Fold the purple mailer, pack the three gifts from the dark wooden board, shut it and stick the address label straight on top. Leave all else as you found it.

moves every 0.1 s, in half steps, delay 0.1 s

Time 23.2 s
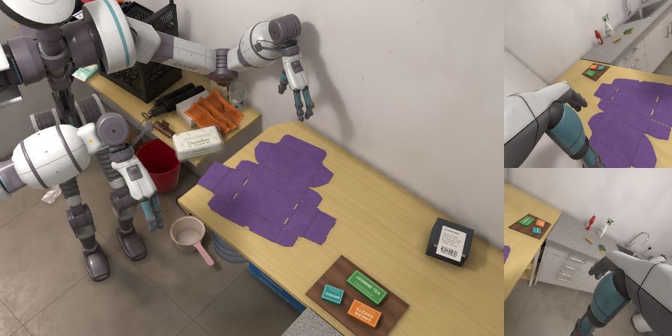C550 R437822483501600500549499413119t521486652i530630654m506630655e318785462 L545829599500600500451500587119t521513652i530370654m506370654e484857678

hold
R500488502e506528504 L500490500e500488508
R500464502498500498500e517562515 L500470502498500498500e499466518
R500448502496500498500e523572529 L500450502e497446524
R498450502e524566543 L498450502e495440524
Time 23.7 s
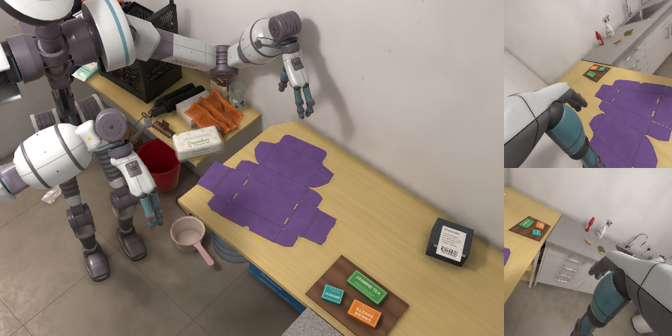C550 R437816483502600499549498413119t521486652i530630654m506630655e319791463 L546824599501600499451501587119t521513652i530370654m506370654e484854679

R500472502500500502500e526572549 L498470500e493448524
R502504498502500502500e530592547 L500496498502500502500e493468522
R504526496504500504500e526584531 L502512498e497488514
Re515546513
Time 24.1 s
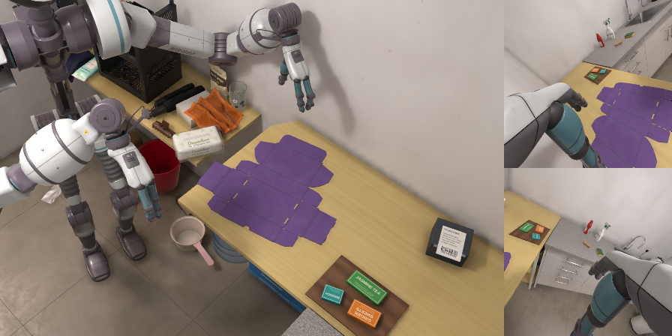C550 R437811483501600499549499413119t521486652i530630654m506630655e325806472 L545819599500600500451500587119t521514652i530370654m506370654e483843684

hold
hold
L500500504
B502499502
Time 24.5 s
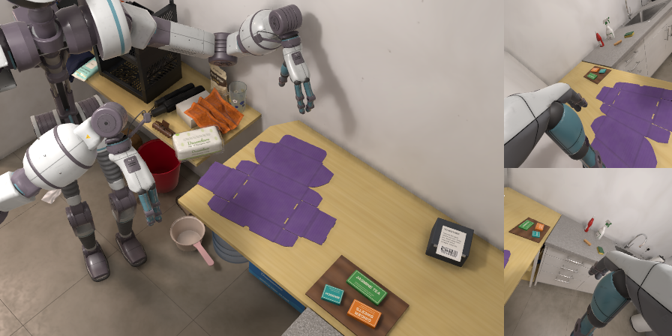C550 R437813482500600500549500413119t521486652i530630654m506630655e326811474 L545819599500600500451500587119t521514652i530370654m506370654e483843685

B507495506
B514489511
B521483516
B528478520
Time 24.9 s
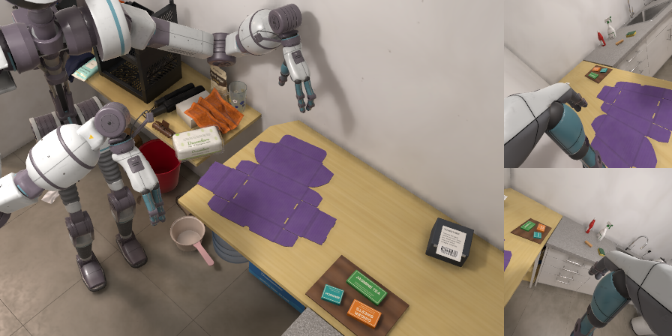C550 R440812481500600499551499414119t521486652i530630654m506630655e329811470 L545820600500600500449500586119t521514652i530370654m506370654e482843684

B535474525
B540470529
L502500498 B544468532
B546466534
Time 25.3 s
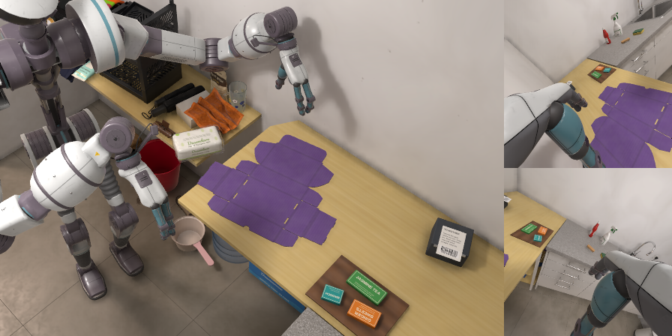C550 R447812469500600500558500418119t521486652i530630654m506630655e337811452 L544819595500600500442500582119t521514652i530370654m506370654e475843676

R500500500 B548465536
B549464536
B549464536
B547465535
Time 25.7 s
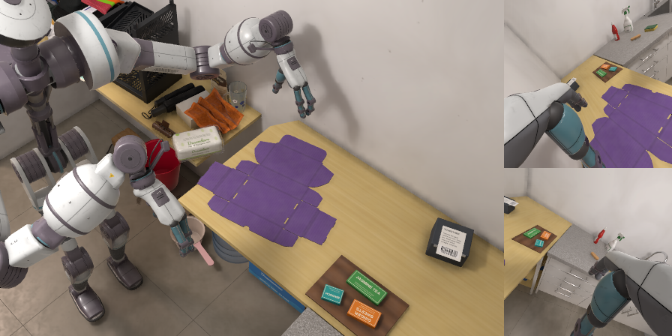C550 R460812455500600500566500425119t521486652i530630654m506630655e351811428 L542819591500600500434500575119t521514652i530370654m506370654e465843664

B544467533
B540470530
B536474526
B530478522
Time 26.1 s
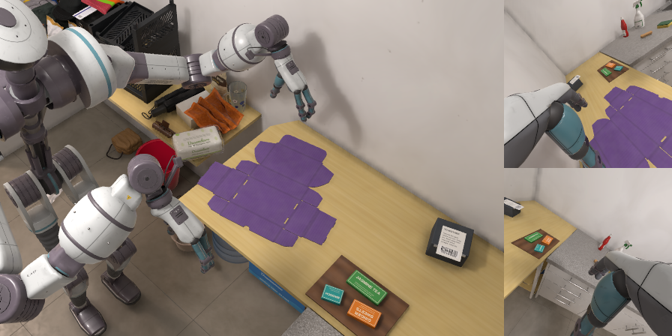C550 R472813444500600500573500431119t521486652i530630654m506630655e367811406 L542819587500600500427500569119t521514652i530370654m506370654e458843652

B523482518
B516487513
B509493507
hold
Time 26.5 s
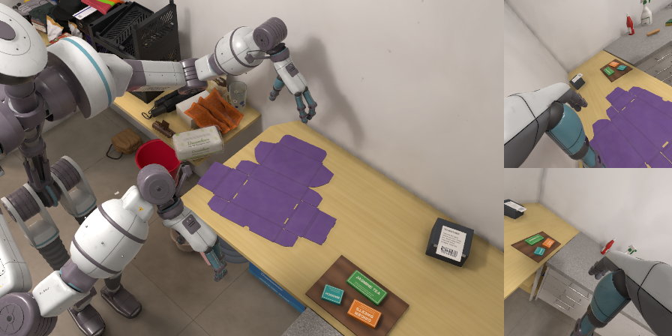C550 R479813438500600500576500435119t521486652i530630654m506630655e377811394 L542819585500600501424500565119t521514652i530370654m506370654e454843645

B501499502
B501497505
B502493510
B504491513
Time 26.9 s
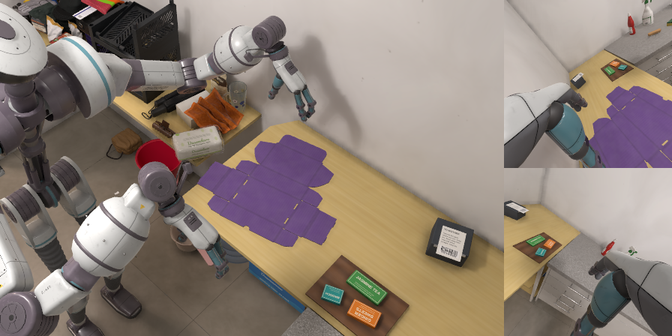C550 R480812440500600500577500436119t521486652i530630654m506630655e379811393 L541820587500600500424500564119t521514652i530370654m506370654e453843645

B505489516
B506487519
B506484523
B507482526
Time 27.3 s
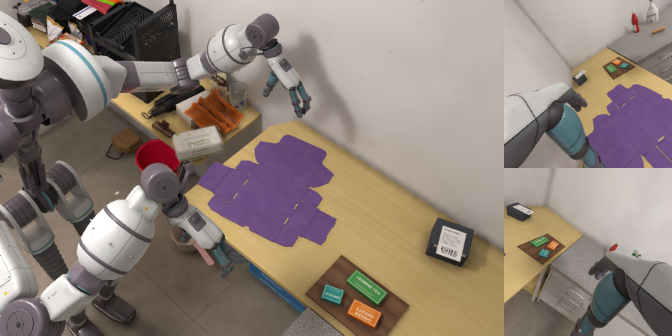C550 R483813441500600500580500439119t521486652i530630654m506630655e383811390 L536819591500600500420500561119t521514652i530370654m506370654e446843645

B508481529
B509479531
B510477534
B511475537
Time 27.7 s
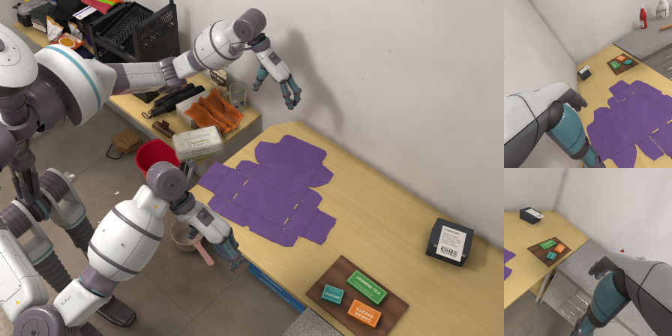C550 R487812445500600500585500447119t521486652i530630654m506630655e393811386 L528819599500600500415500553119t521514652i530370654m506370654e434843645

B512474540
B512472543
B513470545
B514468547
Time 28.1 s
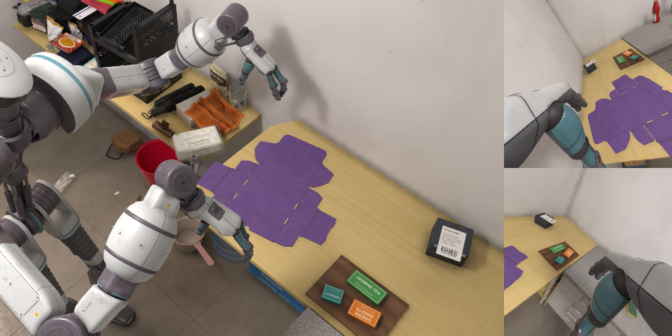C550 R494812450500600500590500457119t521486652i530630654m506630655e406811380 L516820608500600500410500543119t521514652i530370654m506370654e418843643

B515467549
B515466551
B515465553
B516464555
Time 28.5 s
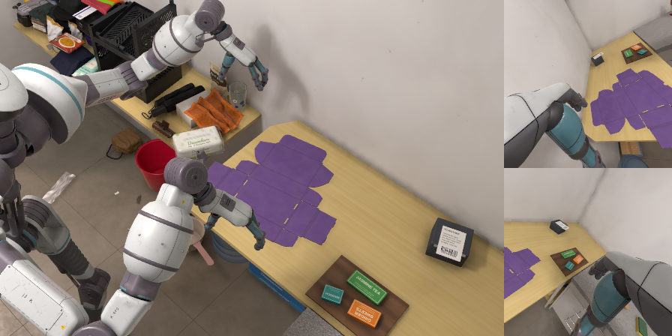C550 R500812457500600500596500471119t521486652i530630654m506630655e424811376 L499819617500600500404500529119t521514652i530370654m506370654e398843637

B517463557
B518462558
B518461559
B518460560
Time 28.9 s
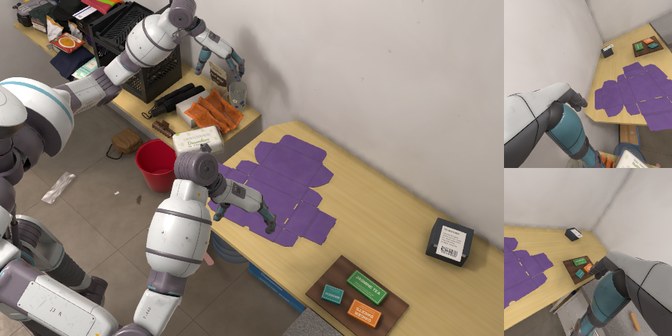C550 R506812468500600500599500487119t521486652i530630654m506630655e444811374 L479819624500600500401500513119t521514652i530370654m506370654e376843628

B518460561
B518460561
B519459562
B519459562
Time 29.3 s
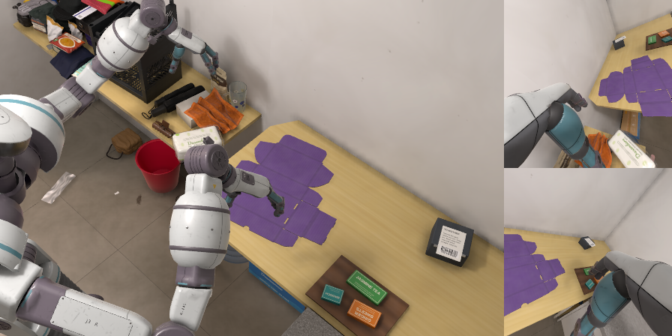C550 R511812479500600500600500505119t521486652i530630654m506630655e467811376 L456819628500600500400500495119t521514652i530370654m506370654e354843613

B519459562
B519459562
B519459562
B518460562
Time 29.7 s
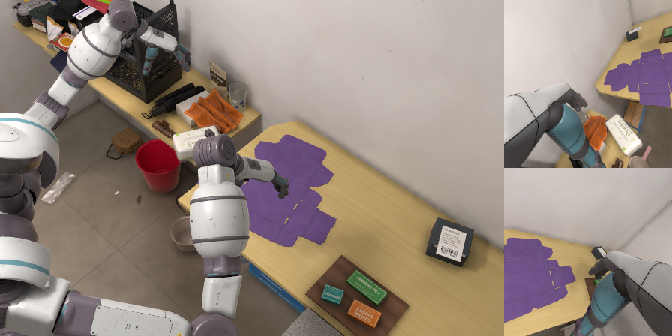C550 R514812491500600500597500523119t521486652i530630654m506630655e489811382 L433819628500600500403500477119t521514652i530370654m506370654e335843595

B518460561
B518460560
B518461559
B517462558
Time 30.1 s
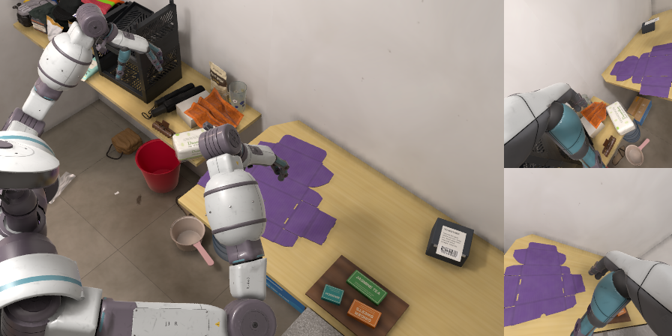C550 R514812504500600500592500540119t521486652i530630654m506630655e509811392 L410819624500600500408500460119t521514652i530370654m506370654e320843574

B517463556
B516464555
B516465553
B515466552
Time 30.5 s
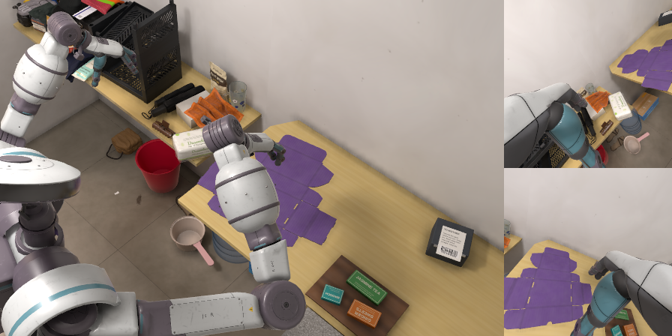C550 R513812515500600500584500554119t521486652i530630654m506630655e526811404 L390819616500600500416500446119t521514652i530370654m506370654e309843552

B515467549
B514468547
B513470545
B512472543
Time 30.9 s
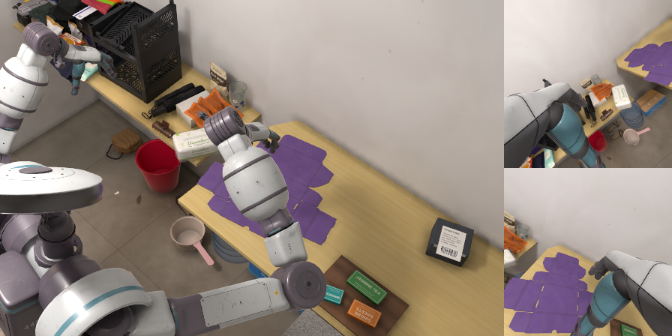C550 R510812525500600500575500566119t521486652i530630654m506630655e540811417 L374819607500600500425500434119t521514652i530370654m506370654e304843532

B512473540
B511475537
B510477535
B509479532
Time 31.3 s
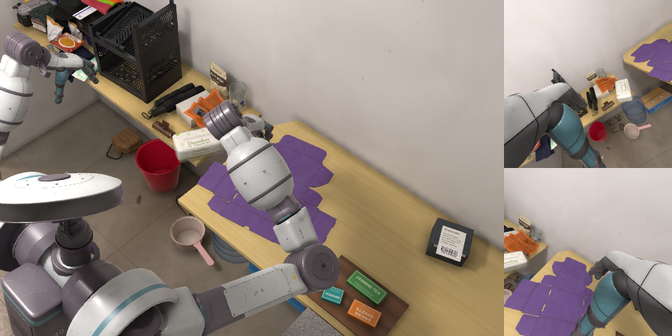C550 R507812532500600500567500574119t521486652i530630654m506630655e549811429 L362819599500600500433500426119t521514652i530370654m506370654e301843514

B508481529
B507483526
B506485523
B505487519
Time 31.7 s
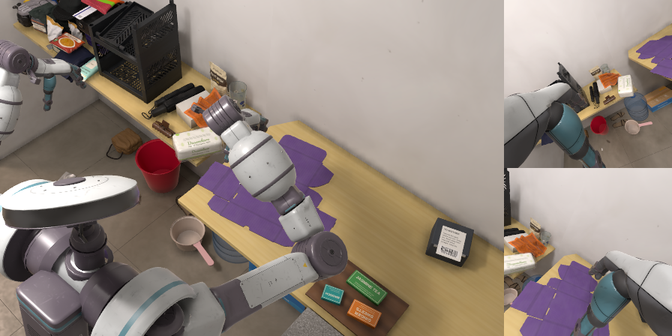C550 R504812537500600500561500579119t521486652i530630654m506630655e554811438 L354819591500600500439500421119t521514652i530370654m506370654e300843502

B504489516
B504491513
B503493510
B502496506
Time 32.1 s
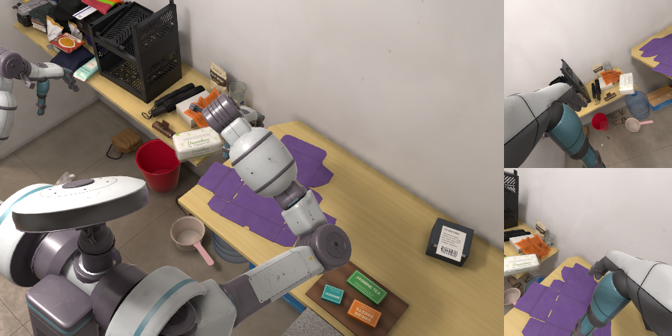C550 R502812540500600500557500582119t521486652i530630654m506630655e557811443 L350819587500600500443500418119t521514652i530370654m506370654e300843495

hold
hold
hold
Ri499500500m500495500
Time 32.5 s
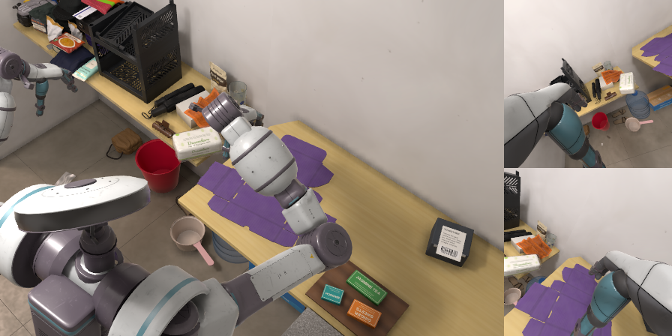C550 R502812540500600500557500582119t521486652i530630654m506630655e558811445 L350819587500600500443500418119t521514652i530370654m506370654e300843493

Ri496500500m500471496
Ri494500499m501438475
Ri493500499m502436452
Rm502457447
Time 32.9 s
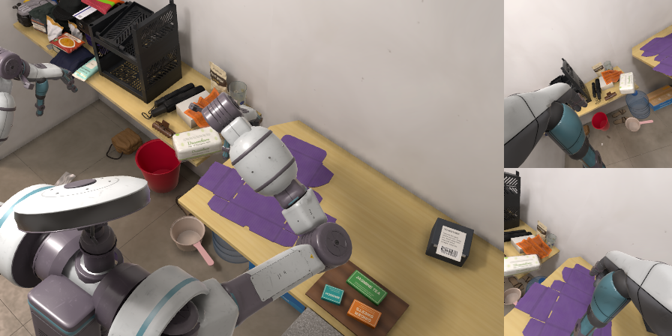C550 R502812540500600500557500582100t521486652i525629653m506584642e558811445 L350819587500600500443500418119t521514652i530370654m506370654e300843493

Rm502482466
Rm501495487
Rm501498493
Rm500499495
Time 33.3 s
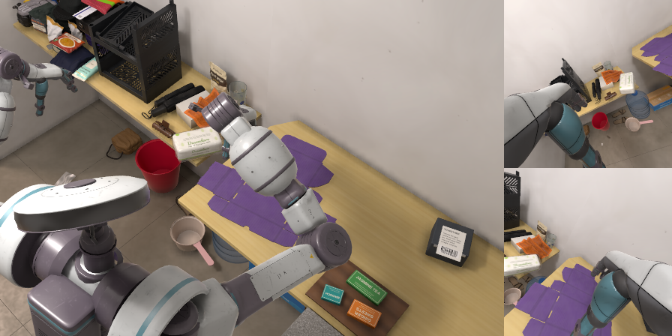C550 R502812540500600500557500582086t521486652i522630653m508555598e558811445 L350819587500600500443500418119t521514652i530370654m506370654e300843493

hold
Lt500503499i500496498m500499499
Lt499512495i500484492m500491495
Lt500522487i500478486m500483489
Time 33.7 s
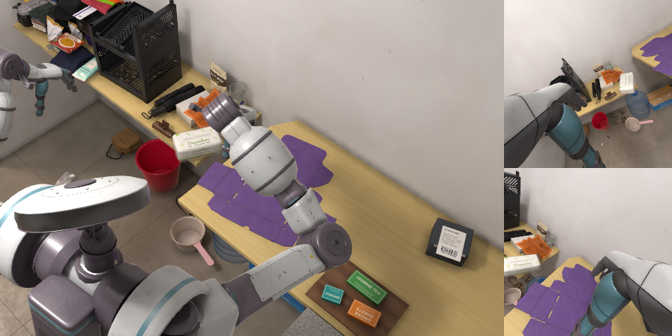C550 R502812540500600500557500582086t521486652i522630653m508554593e558811445 L350819587500600500443500418119t521515652i530369653m506369654e300843493

Lt500525483i500475481m500474482
Lt501520483i500483484m500481485
Lt501511489i500490489m500490490
Lt499505494m500494493
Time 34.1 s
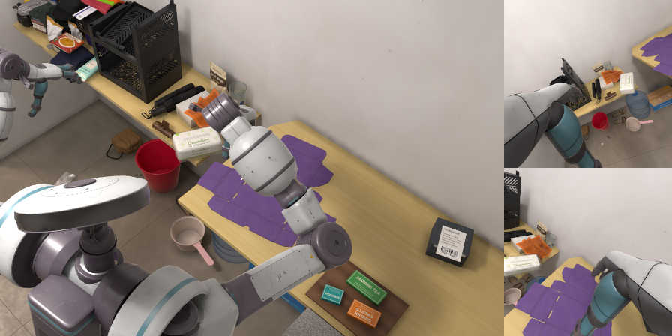C550 R502812540500600500557500582085t521486652i522630653m508554593e558811445 L350819587500600500443500418119t522542634i530343633m506345637e300843493

Lt499502498
hold
hold
R502504500
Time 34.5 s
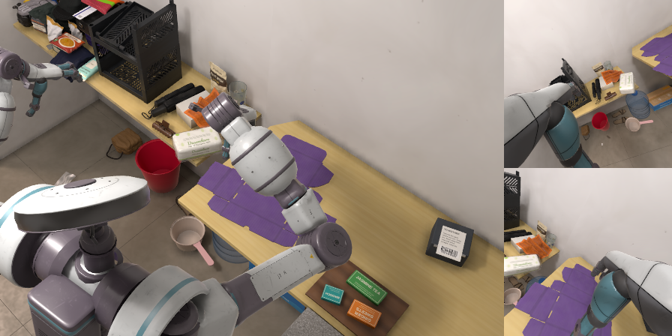C550 R502812540500600500557500582085t521486652i522630653m508554593e558811445 L350819587500600500443500418119t521544630i530340630m506340631e300843493

R506512498
R512524495502500500500
R518536493504500500500e507534474
R523550489504500500500e508546464
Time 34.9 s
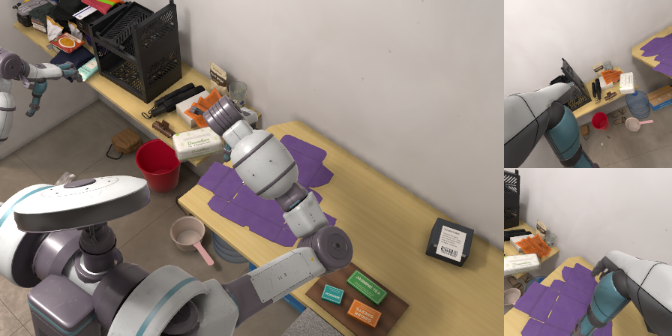C550 R503816540500600501557499582085t521486652i522630653m508554593e559813443 L350820587500600500443500418119t521545630i530340630m506340631e300843493

R527562487506500500500e510552453
R529568483506500500500e513556441
R531578474506498500500e511562433
R531582469506498498500e510564425
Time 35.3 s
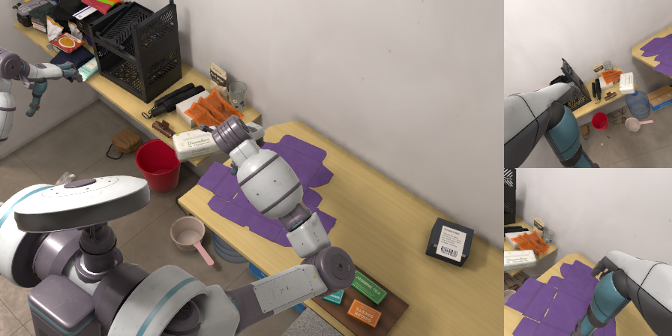C550 R509829537500600505556496582085t521486652i522630653m508554593e561823434 L350819587500600500443500418119t521545630i530340630m506340631e300843493

R530586465506498498500e508564420
R528582461508498498500e506560416
R526584455506498496500e506558412
R522580451506496494500e502552412
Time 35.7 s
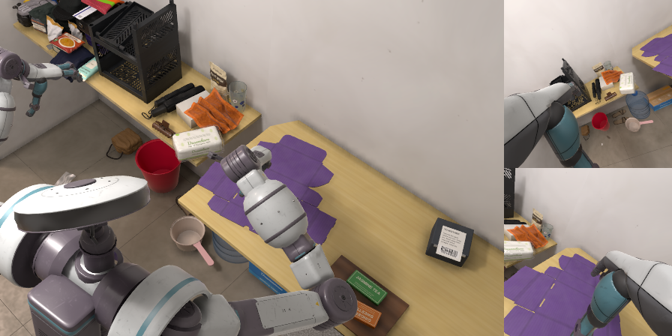C550 R516847529502600510555491583085t521486652i522630653m508554593e563837417 L350819587500600500443500418119t521545630i530340630m506340631e300843493

R518572451506496494500e500544416
R514564453504496496500e498536420
R510558455502496496500e497530428
R508546462504496494500e497522436
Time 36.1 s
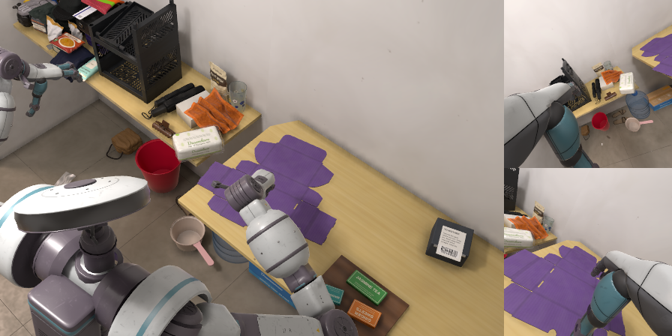C550 R519861520506599513552486584085t521486652i522630653m508554593e563846399 L350819587500600500443500418119t521545630i530340630m506340631e300843493

R504540466502496496500e498518448
R503530474502496498500e498514460
R503518482e499508474
R502510492500500498500
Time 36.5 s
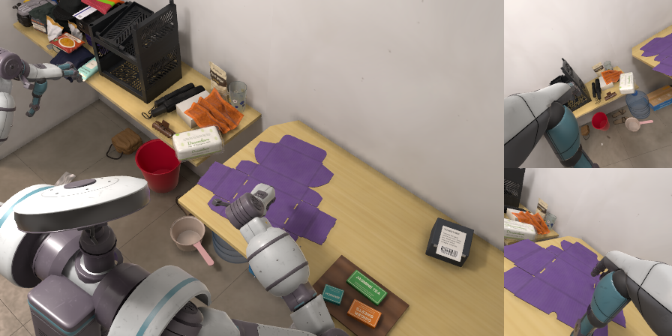C550 R521869513508599515549483585085t521486652i522630653m508554593e563850388 L350819587500600500443500418119t521545630i530340630m506340631e300843493

hold
hold
R500500500
hold
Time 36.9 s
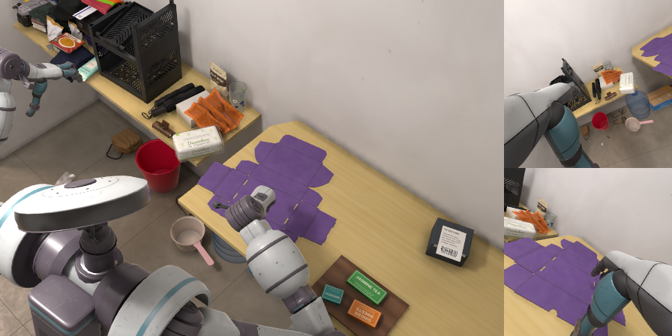C550 R521869512509598515549483585085t521486652i522630653m508554593e563851386 L350819587500600500443500418119t521545630i530340630m506340631e300843493

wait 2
L504502502
L512506503500502500500
L520512505500506498500
L530516509500510498500e514510509
